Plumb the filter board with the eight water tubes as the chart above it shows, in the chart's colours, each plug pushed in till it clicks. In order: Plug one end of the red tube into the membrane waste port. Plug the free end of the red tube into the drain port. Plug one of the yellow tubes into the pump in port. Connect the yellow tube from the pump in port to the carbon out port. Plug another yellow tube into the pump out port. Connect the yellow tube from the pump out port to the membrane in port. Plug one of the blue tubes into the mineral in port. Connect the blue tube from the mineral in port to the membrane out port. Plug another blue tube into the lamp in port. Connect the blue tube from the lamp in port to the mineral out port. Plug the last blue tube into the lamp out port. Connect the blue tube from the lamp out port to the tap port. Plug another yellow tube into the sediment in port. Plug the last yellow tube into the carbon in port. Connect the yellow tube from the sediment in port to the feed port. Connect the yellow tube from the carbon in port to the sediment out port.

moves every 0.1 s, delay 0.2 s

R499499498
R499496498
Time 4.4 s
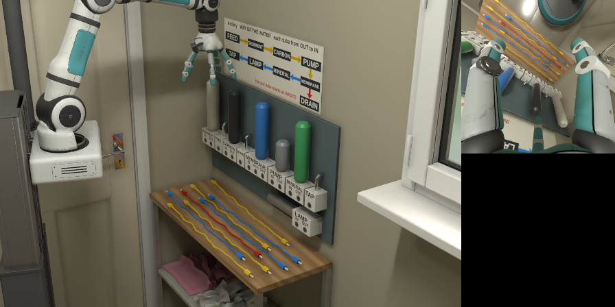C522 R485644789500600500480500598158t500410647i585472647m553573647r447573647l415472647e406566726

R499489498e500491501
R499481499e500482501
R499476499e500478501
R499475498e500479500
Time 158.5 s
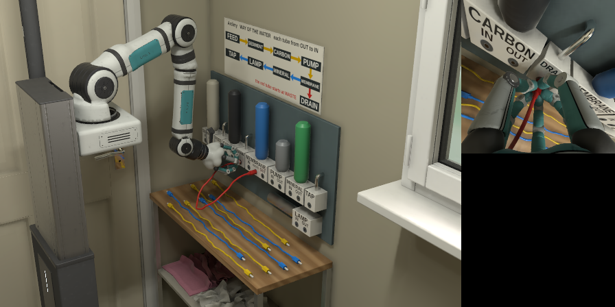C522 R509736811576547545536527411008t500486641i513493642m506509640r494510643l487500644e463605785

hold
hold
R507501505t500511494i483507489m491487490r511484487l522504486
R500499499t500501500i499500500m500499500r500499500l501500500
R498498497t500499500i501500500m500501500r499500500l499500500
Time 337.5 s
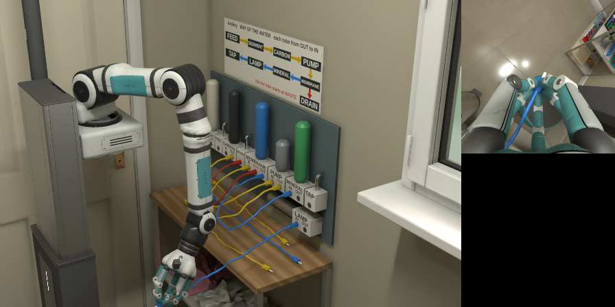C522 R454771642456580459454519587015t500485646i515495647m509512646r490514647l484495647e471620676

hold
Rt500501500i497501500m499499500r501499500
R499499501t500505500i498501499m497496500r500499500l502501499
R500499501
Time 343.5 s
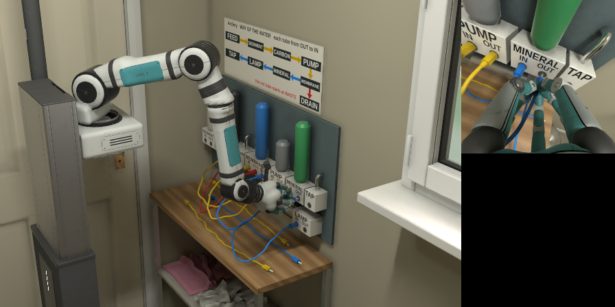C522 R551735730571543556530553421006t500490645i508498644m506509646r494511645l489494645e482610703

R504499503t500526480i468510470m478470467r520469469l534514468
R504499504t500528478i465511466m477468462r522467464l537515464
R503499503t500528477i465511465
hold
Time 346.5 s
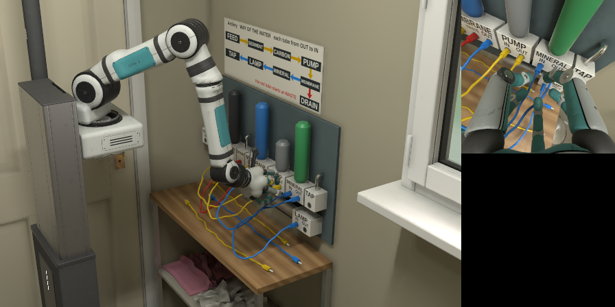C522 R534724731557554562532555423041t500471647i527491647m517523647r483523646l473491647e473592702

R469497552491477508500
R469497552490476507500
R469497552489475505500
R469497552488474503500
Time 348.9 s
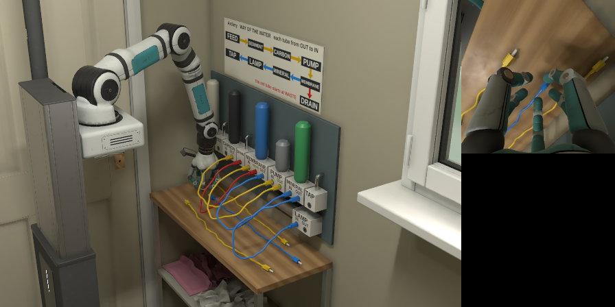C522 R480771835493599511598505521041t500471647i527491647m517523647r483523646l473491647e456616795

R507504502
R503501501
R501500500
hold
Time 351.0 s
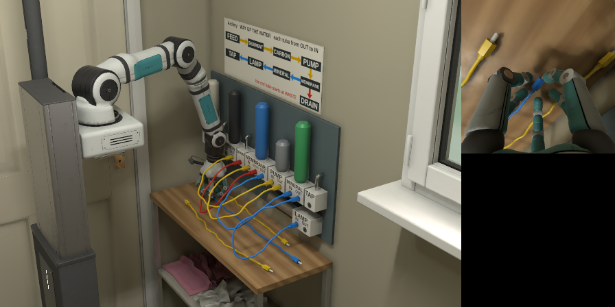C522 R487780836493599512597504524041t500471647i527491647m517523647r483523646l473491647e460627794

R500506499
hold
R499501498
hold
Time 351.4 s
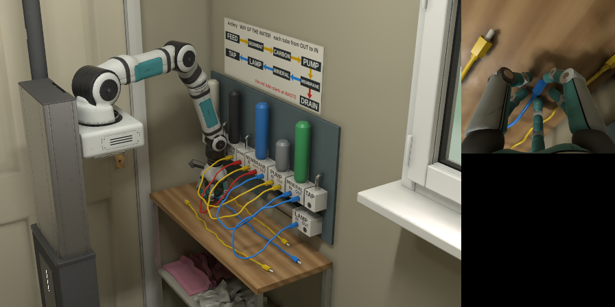C522 R487782837493599512597504524041t500471647i527491647m517523647r483523646l474491647e460629794

hold
Rl499500500
Rt500502500i499501500m499498500r501499500l501501500
Rt500505500i496502500m497495500r503496500l504502500
Rt500505500r505494500
Rt500505500i496502500m497495500r503496500l505501500
Rt500505500i495502500m496495500r503496500l505501500
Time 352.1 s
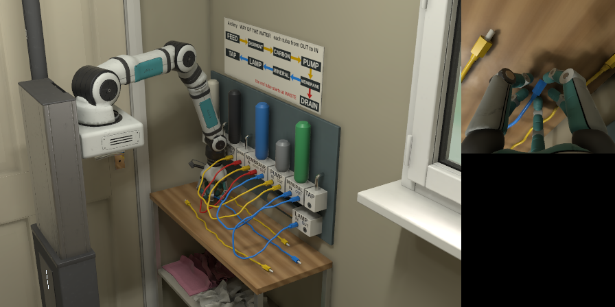C522 R487782837493599512597504524035t500475647i526491647m515521647r485521646l476492647e460629794

Rt500505500i495502500r502497500l505501500
Ri495502500r502497500
Ri494502499l502501500
Ri495502499r500499500
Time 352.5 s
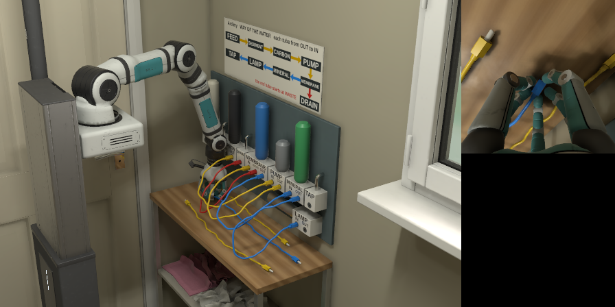C522 R487782837493599513597504524023t500481647i524492647m511516647r488517647l481494647e460629794

Ri492503499r501499500
Ri491504499
Ri490504498r501498499l502501499
R499503497499500500500i489505497
Ri489505496r502498499
R499504496i488506495r502497499l503501499
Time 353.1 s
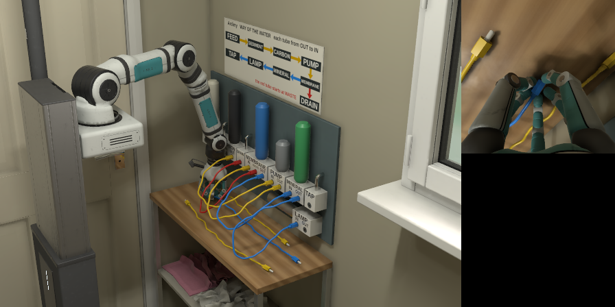C522 R487781837493599513597504524022t500482647i523492649m511515647r488516647l481494647e460629794

Rt500502500i489505496m499499500r502498499l502500499
Rt500504499i489505495m496495498r505494497l507502497
Rt500508496i483506491m492489493r509489493l514504493
Rt500511493i477508486m490485489r512484488l520506488
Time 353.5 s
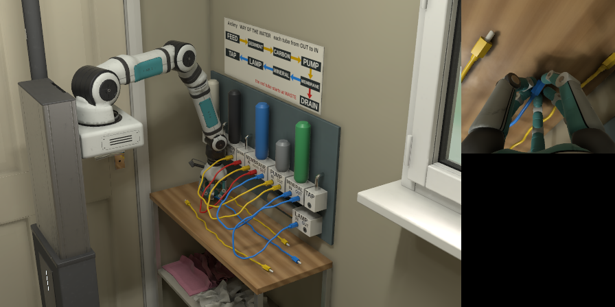C522 R487781837492599513597504524020t500483646i522492649m510514647r488516648l481494647e461629794

Rt500498501i492504497m502503501r502498499l503501499
Ri494503497m501502501
Rt500501500i489505495m497497498r505493496l508503496
Rt500507496i483506491m493490494r510487492l515505492
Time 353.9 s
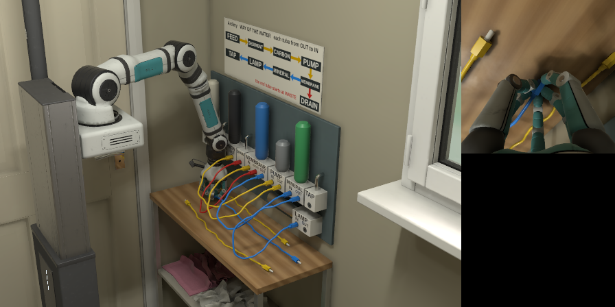C522 R487782837492599513597504524015t500486645i522492648m508511645r489515647l482494647e461629794

Rt500513492i475509486m489485488r514481486l522507486
R498502496t500520486i463513473m483476477r521472474l533512474
R498500496t500526480i456515462m478470466r525466463l540514463
R497496496
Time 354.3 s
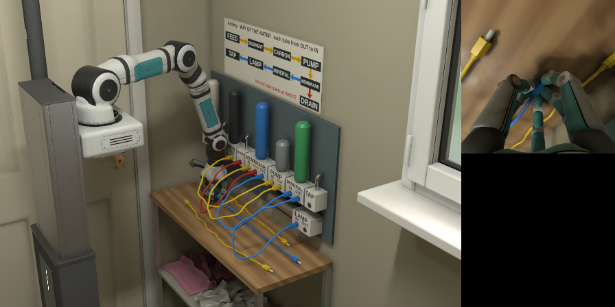C522 R487782837492599513597504524012t500487644i522492647m507510644r490514646l483494646e461629794

R496492495t500524482i460514465m478469465r523465463l539514464
R495487496i464513470m479469466r520464464
R493480496t500517488i472510478m483473474r515468472l528517475
R492470497t500514491i477508483m486476479r512471477l523516480
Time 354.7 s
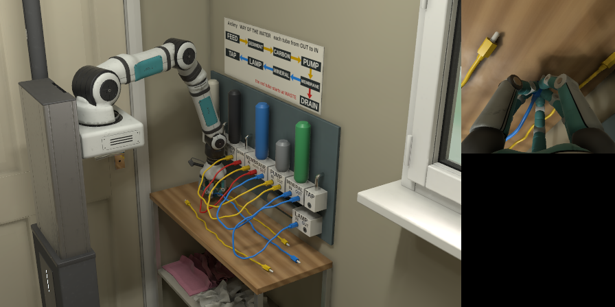C522 R486780836493599512597504524009t500490642i514495644m506511644r494515645l488492644e460627794

R490462498m485475478l523517480
R488452501t500515490i475509481m484474476r513469475l525519478
R487445504r512469475
R487441507t500518487i471510476m482471471r514466470l528521473
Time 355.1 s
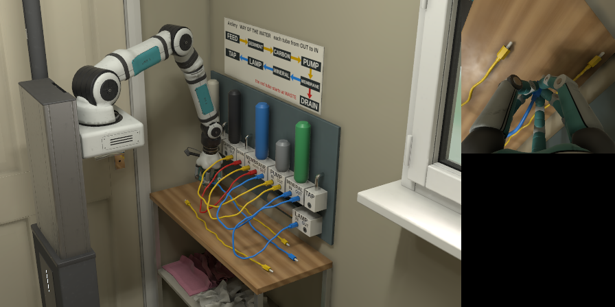C522 R482766835493599512597504524009t500490643i514495645m506510644r494515646l487492645e458615793

R488440509t500521485i468512472m480469466r516463465l531522468
R490440510t500522484i467512470m480467464r517462463l532523466
R492440510l532524466
R492440510r516462463
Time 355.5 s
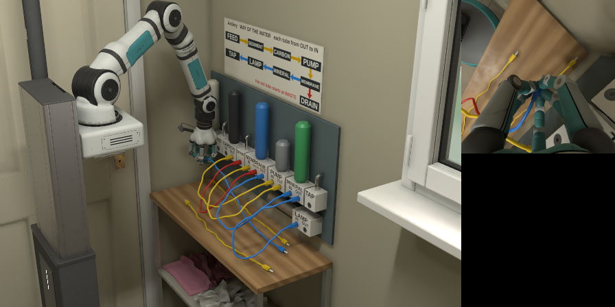C522 R477741839493599512597504524009t500490643i514495645m506510644r494515645l487493645e450594790

R493440510
R494440508t500521484r516461462l532525465
R494439507
R495439505i468512471l531526465
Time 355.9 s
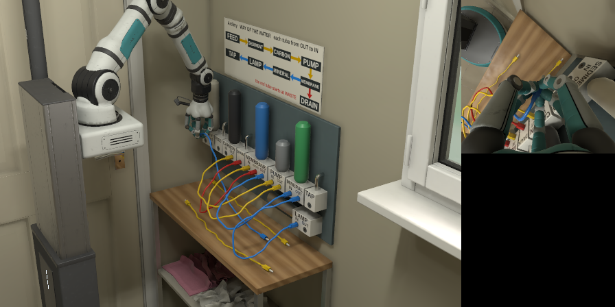C522 R474715844493599512597504524009t500490643i514495645m506510644r494515645l487493645e440578783

R496439504
R496439501t500521485m481467464r515460462l531527465
R494438498
R491439494
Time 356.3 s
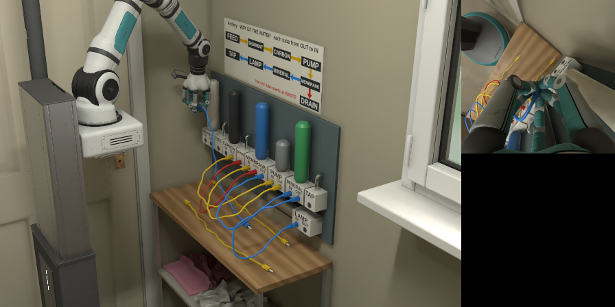C522 R472689846493599512597504524009t500490642i514495645m506510644r494515645l487493645e432566773

R488441489t500520485i468513471r514460462l530528465
R483445482
R478450475
R472458467t500520486i469513472m482466463r513459462l530530465
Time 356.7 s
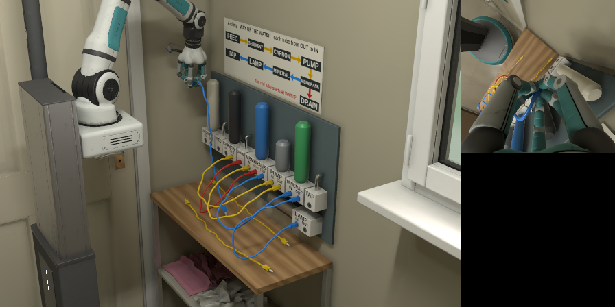C522 R467661842493599512597504524009t500490642i514495645m505511644r494515645l487494645e420555758

R468467461
R466479455
R466490451r513459461l529531465
R470501448
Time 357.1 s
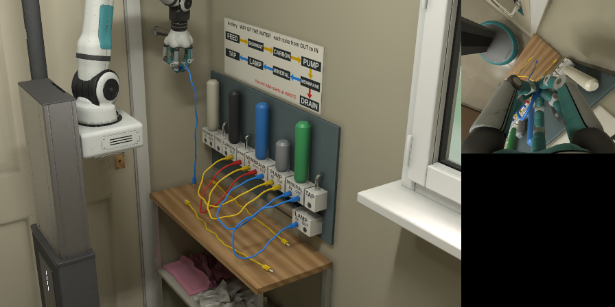C522 R455647829493599513597504524009t500490642i514495645m506510644r493514646l487494645e411549743

R476510445499501501500
R486521445500506506500i470513473m482465462r512458461l528533464
R496530447501512511500
R507536451501518514500t500517489i473513477m484467466r510459464l525533468
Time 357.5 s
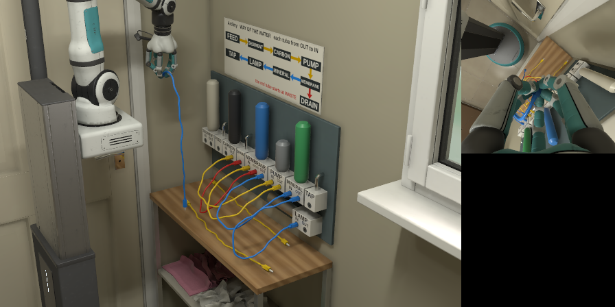C522 R442651804491599513598507520009t500490643i514495645m505510644r493514646l487493645e395548720

R514539455500522516500t500514491i477511482m485470471r508462469l523533472
R520540459500524516500t500515490i476511480m485469469r509461467l524533470
R524540462500526516500t500520486i471512474m482466462r514458458l529534463
R528540463502528516500r514458457l530534461
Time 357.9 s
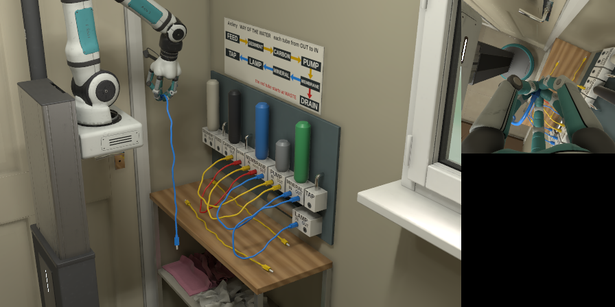C522 R445665787475595520596526495009t500490643i513496645m506509643r492514646l486493645e393548722

R530540463503529516500r512458460l528535463
R531540463505529514500t500519487i472512475
R533540464506529512500
R534538464506528509500
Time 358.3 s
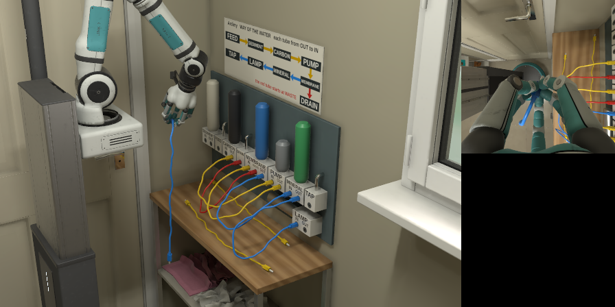C522 R458684771464584540574552457008t500490643i513496645m506509643r492513645l486493645e420550733

R535537464506527506500
R536535464506525503500
R537534465505524500500
R538532465504522497500
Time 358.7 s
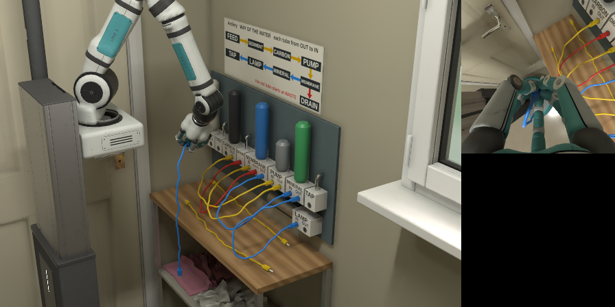C522 R472698758474576559549564440008t500490643i513496645m506509643r492513645l486493645e441557726

R539531466503520496500
R540530466502518494500i473512476m482466463r512457459
R541529467501517493500
R542528467500515492500
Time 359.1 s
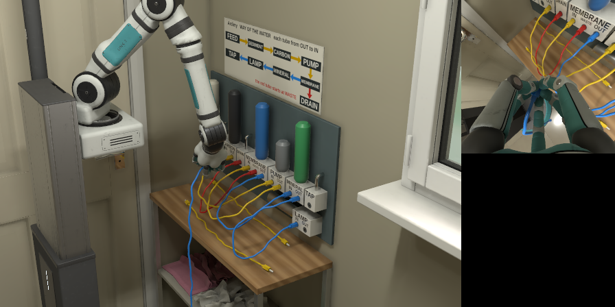C522 R489711743496572569530567432008t500490643i513496645m506509643r492513645l486493645e457569712

R542527468499513491500
R543527470497512491500
R543528471497511491500
R544530473496510490500
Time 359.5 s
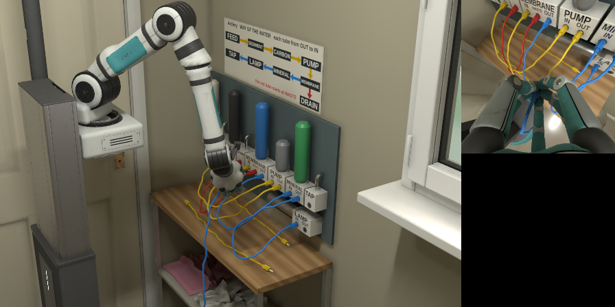C522 R507723729519570568523565427008t500490643i513496645m506509643r492513645l486493645e465581700

R544532475496509490500
R543534480495507490500
R543537486495506491500
R543540495495504491500
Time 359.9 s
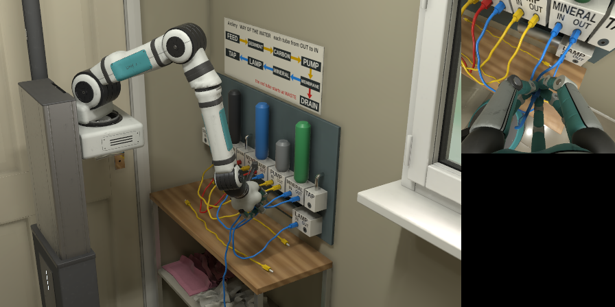C522 R526737717537570561520558421008t500490643i513496645m506509643r492513645l486493645e472595694

R542540503495503491500t500518488i473512477
R536532510495501492500
R528521514496500495500
R520511513498500497500
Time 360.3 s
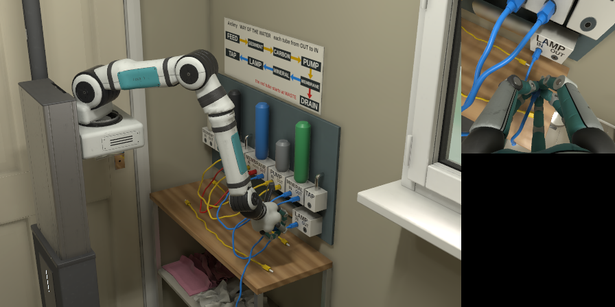C522 R545754714549568555522551417008t500490643i513496645m506509643r492513645l486493645e480614694

R514504510
R508501506
R503500504
R501500503
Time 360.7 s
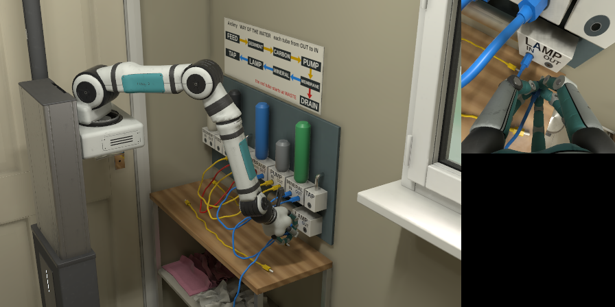C522 R553759718551568553524548416008t500490643i513496645m506509643r492513645l486493645e483622698

R501499502
hold
hold
hold
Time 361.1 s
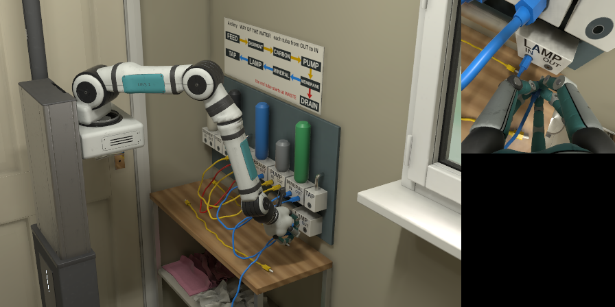C522 R554759719551568553524548416008t500490643i513496645m506509643r492513645l486493645e484623699

hold
hold
R498499501t499518488i474511477m482466462l528535462
R498499502
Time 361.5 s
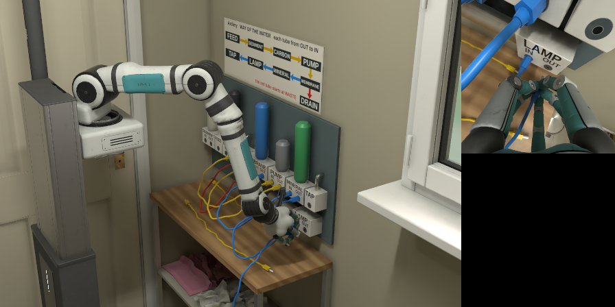C522 R554759719551568553524548416008t500490643i513496645m506509643r492513645l486493645e484623699

hold
hold
hold
Rt499517489i474511478
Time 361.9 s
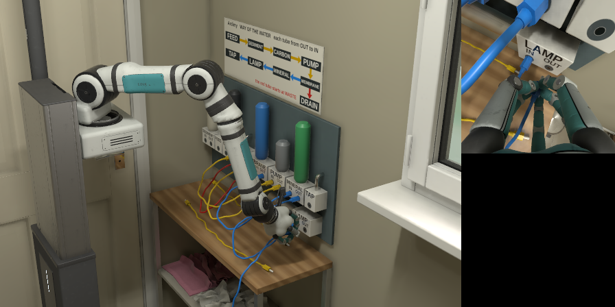C522 R554759719551568553524548416008t500490643i513496645m506509643r492513645l486493645e484623699

hold
hold
R503498503502503496500
R507498505503505492500
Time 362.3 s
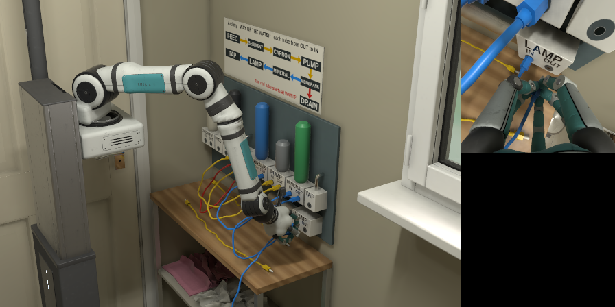C522 R554759719551568553524548416008t500489643i513496645m506509643r492513645l486493645e484623699

R508499506502504494500
R508500505
R506502504
R503503503
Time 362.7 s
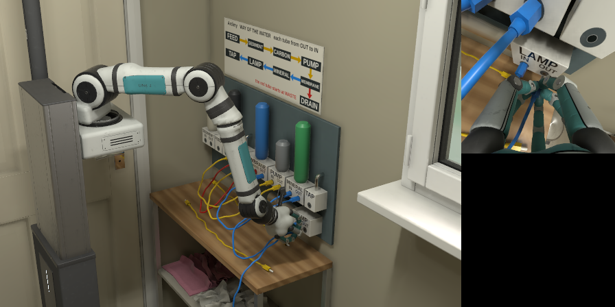C522 R558759721558562552524548416008t500489643i513496645m506509643r492513645l486493645e485626701

R502502502t499517489r513458458
R501501501t499517489
R500501501t499517489i475511479
R500500501t499517489m481467462
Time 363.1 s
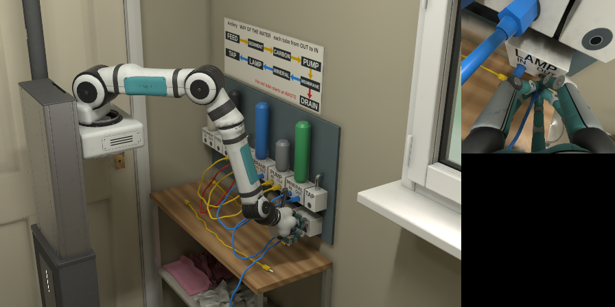C522 R559760722558562552524548416008t500489643i513496645m506509643r492513645l486493645e485627701

R501499502t499517489
R502499503t499517489
R503498503t498517489
R503498503t498517489
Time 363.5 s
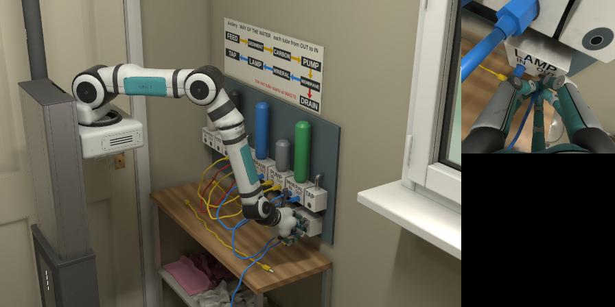C522 R560760722559562552524549416008t500489643i513496645m506509643r492513645l486493645e485628702

R504499503t498517489
R505499504t498517489
Rt498517489
Rt498517489
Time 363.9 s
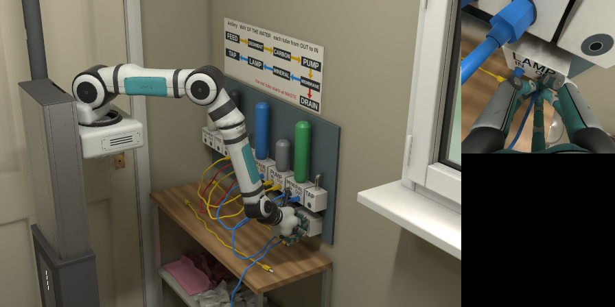C522 R561760723558562552524548416008t500489643i513496645m506509643r492513645l486493645e485628702

Rt498517489
Rt498517489
Rt498517490
R499499501t498517490
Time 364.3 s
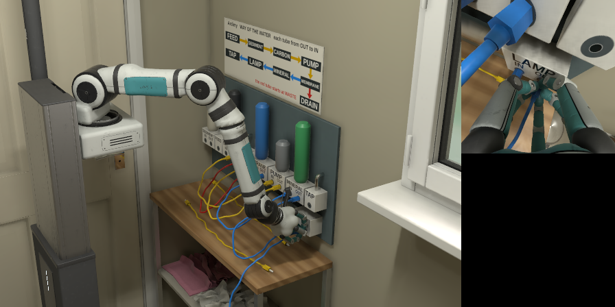C522 R561760723558562552523548416008t500490643i513496645m506509643r492513645l486493645e486628703

Rt498517489i476510480
Rt498517489
Rt498517489
Rt498517489l529535462
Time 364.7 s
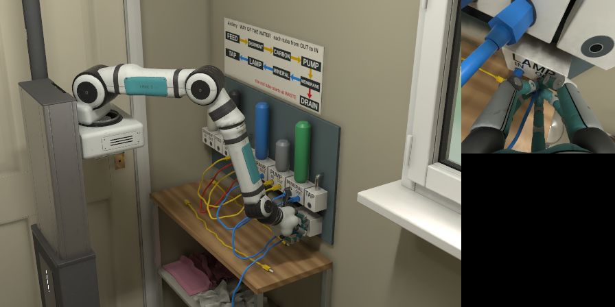C522 R561760723558562552523548416008t500489643i513496645m506509643r492513645l486493645e485628703

R499499500t498517489
Rt498517489
Rt498517489
Rt498517489
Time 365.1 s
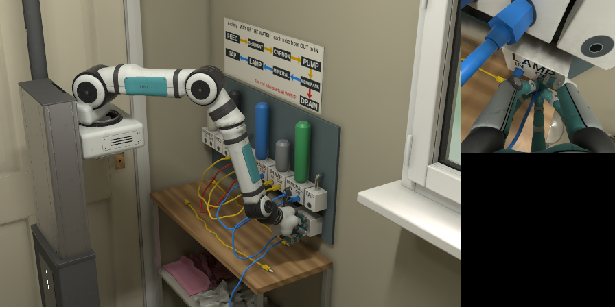C522 R561760723558562552524548416008t500489643i513496645m506509643r492513645l486493645e485628703

R499499501t499510494i484506489m487477480r512469475l524523478
R501499502t500502499i497501498m498495497r502494497l504505497
Rt500499500i501500500m500501500r499500500l500499500
Rr499500500
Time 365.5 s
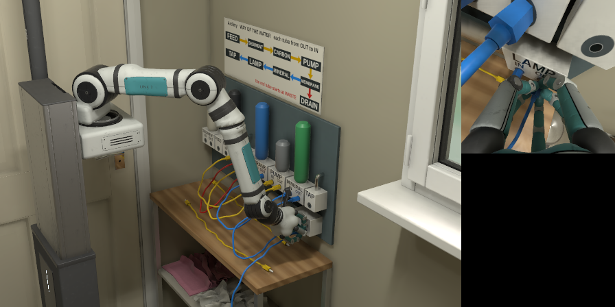C522 R561760723558562552523548416009t500489643i513496645m506509643r493514646l486493645e485628703

R501499501t500499500i501500500m501500500l500500499
R499499500t500499500i502499500m501500500r499499499l500501499
R497499499501500498500t500496500i505498500m503503500r497501499l497500499
R494501499504501494500t500495500i506498501r497502499l496500500
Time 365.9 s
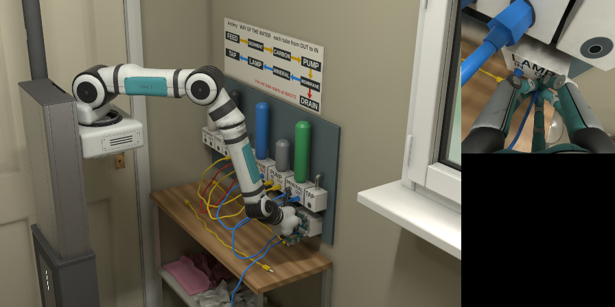C522 R561760723558562552524548416013t500487644i514496645m506511644r491516646l484491646e486628703

R492502498506502490500i504499501r497502499l496500500
R492502497507502488500l498500500
R493501497506502489500t500498501i502500500m502502501r499501500l499501500
R495500498t500497502i502499500m503503502r499500501l498501501
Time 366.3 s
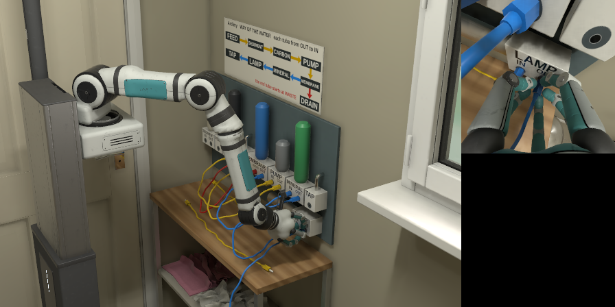C522 R560761723565553555527551418021t500483644i519494646m509514644r488518645l481491645e485631701

R498499500501500498500t500496502m503503502l497502501
Ri502499501m503503502r499500501l497501502
Rl497501502
Rt500498501
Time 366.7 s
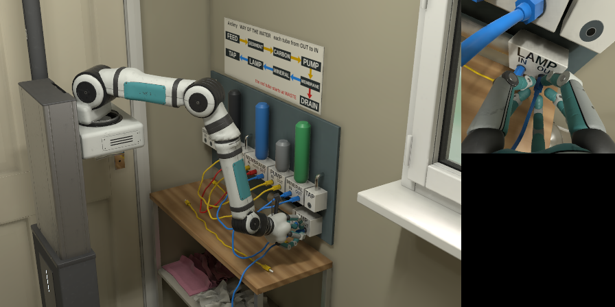C522 R559761722570545556530552420026t500479645i521493646m512517645r487518646l479493646e484636698

hold
hold
hold
R498500500t500502500i498501500m499499500r501498500l504501499
